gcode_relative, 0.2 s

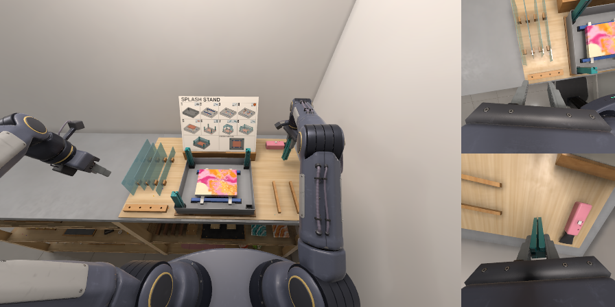R 640 -313 171, 2 -9 -100, 96 27 0, 24. L 368 447 302, 25 -6 -97, -26 -97 0, 40. Base. Head 0 47. Camera 53 0 730, 68 0 -73, 0 -100 0

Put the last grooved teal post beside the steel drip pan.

T1 G91 G1 X-19.8 Y16.4 Z8.2 A0.0 B-0.1 C-8.1 S0.0
